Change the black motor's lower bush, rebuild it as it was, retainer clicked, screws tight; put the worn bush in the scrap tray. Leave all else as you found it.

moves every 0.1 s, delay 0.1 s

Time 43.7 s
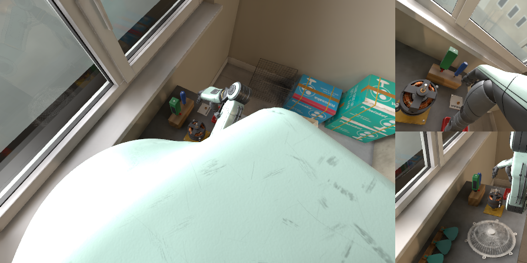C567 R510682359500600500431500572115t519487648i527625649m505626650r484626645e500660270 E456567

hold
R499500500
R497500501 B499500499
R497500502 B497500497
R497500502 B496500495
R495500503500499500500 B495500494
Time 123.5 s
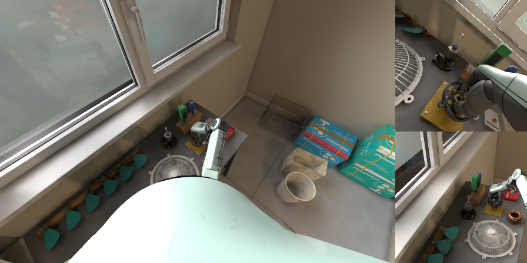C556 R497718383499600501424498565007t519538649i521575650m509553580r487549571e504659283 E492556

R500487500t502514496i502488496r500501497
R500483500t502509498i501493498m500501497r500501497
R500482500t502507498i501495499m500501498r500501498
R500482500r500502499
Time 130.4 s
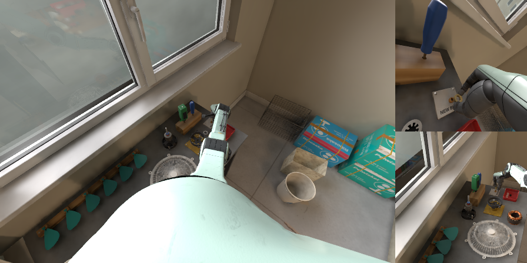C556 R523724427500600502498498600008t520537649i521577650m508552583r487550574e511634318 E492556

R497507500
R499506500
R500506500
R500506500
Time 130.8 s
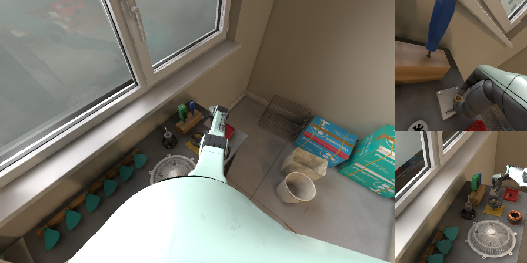C556 R522727427500600502498498600008t520537649i521577650m508552583r487550574e511631321 E492556

R500506500
hold
hold
hold
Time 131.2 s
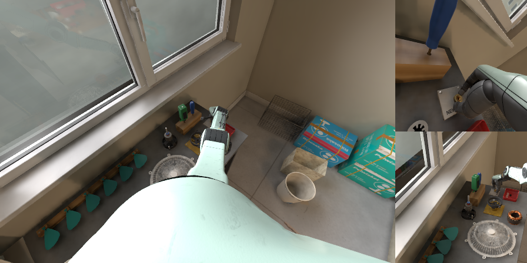C556 R522728427500600502498498600008t520537649i521577650m508552583r487550574e512628323 E492556

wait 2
Rt501508498i501492498
Rt501513497i502487497m500501499r500500499
Rt502517495i503483495m500500497r500501497
Rt502517495m500500496
Rt502517495r500501497
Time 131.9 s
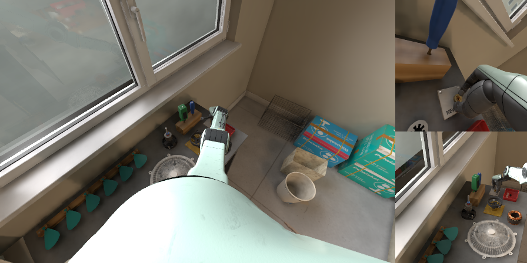C556 R522728427500600502498498600006t520538649i521575650m508553581r487551572e512628323 E492556

Rm500501497r500501497
Rm500501497r500501497
R500496500
R500490500
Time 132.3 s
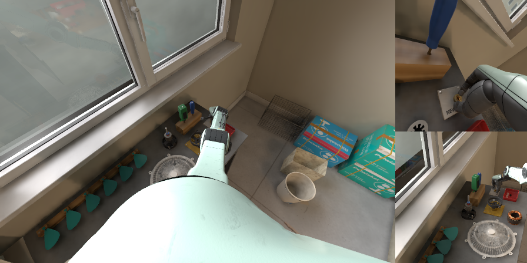C556 R522728427500600502498498600007t520538649i521575650m508553577r487552568e512630322 E492556

R500485499t501513497i501488497m500501499r500500499
R499483499t501508498i500493498
R496483494500497500500t502509498i501492498
R493483488500492500500t501508498
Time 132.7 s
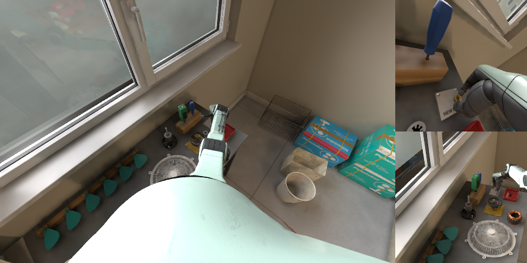C556 R522721427500600502497498600008t520538649i521576650m508554576r487552567e510638315 E492556

R491484483500490500500t501509498i501490497
R488485477500487501500t501511497i502489496
R484488471499483501500t501513496i502487496
R483490469499481500500t501515496i502487496
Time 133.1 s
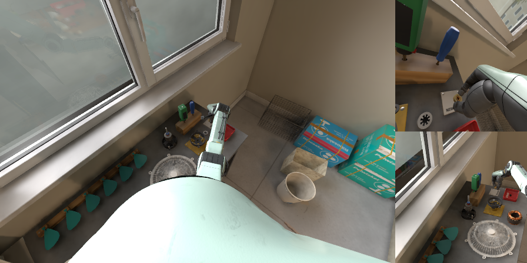C556 R517715418500600502480498598008t520538649i521575650m508554576r487552567e508648303 E492556

R483490469499482500500t501516495i502485495
R483491469499482501500t502517495i503484495
R483491470499481501500
R483490470499481501500
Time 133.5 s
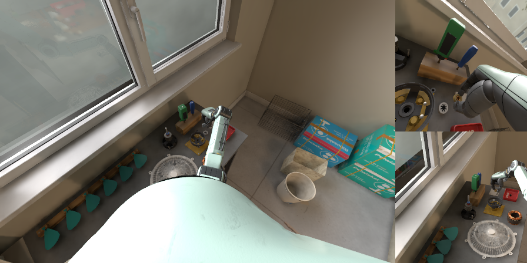C556 R509710404500600502454498589007t520538649i521575650m508554576r487552567e507654294 E492556

R483491470499482501500
R483494469499482501500
R484498471499483501500
R488506479499487500500
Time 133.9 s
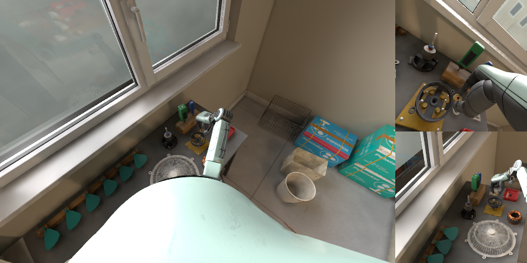C556 R502706391499600503432498573007t520538649i522575650m508554576r487552567e506657287 E492556

R493513487498492500500
R497511494499496501500t502514496i502487496
Rt501509498i500491498
R500500500t501507498i500493498
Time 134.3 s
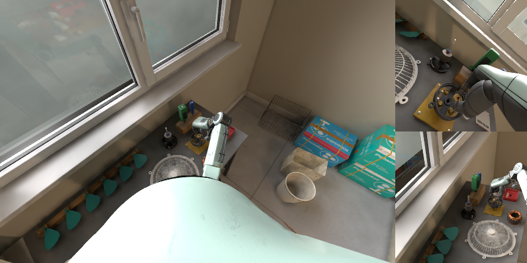C556 R499710385499600502424498565007t520538649i522575650m508554576r487552567e505658285 E492556

R499499500499500500500
R499500500
hold
hold
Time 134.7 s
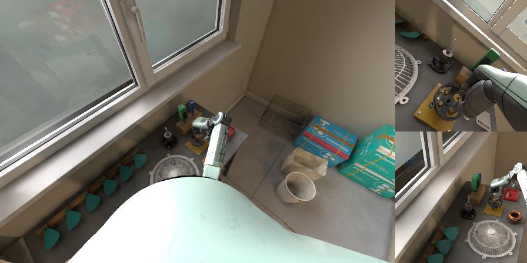C556 R499710386499600501424498565008t520538649i521575650m508554576r487552567e505658286 E492556

hold
R497504496
R494509493
R495511495
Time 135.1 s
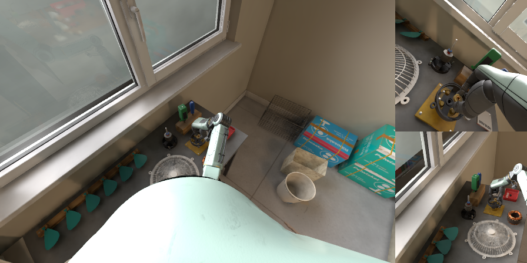C556 R498712384499600501424498565008t520538649i521575650m508554576r487552567e504659284 E492556

R498510498
R500509499
R500509500
R500508500
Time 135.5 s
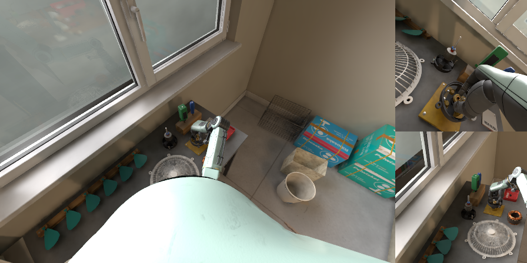C556 R497717384499600501424499565008t520538649i521575650m508554576r487552567e504659284 E492556

R500508500
hold
hold
hold
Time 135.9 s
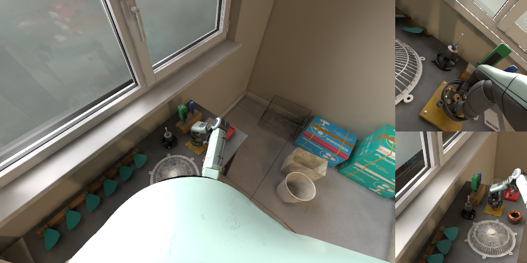C556 R497718384499600501424499565008t521538649i521575650m508554576r487552567e504659284 E492556

R500501500t500509498i501492498
Rt500510498i501490498
Rt501512497i502488497
Rt501513496i502487496
Rt501515496i502485495
Rt501512497i502488497
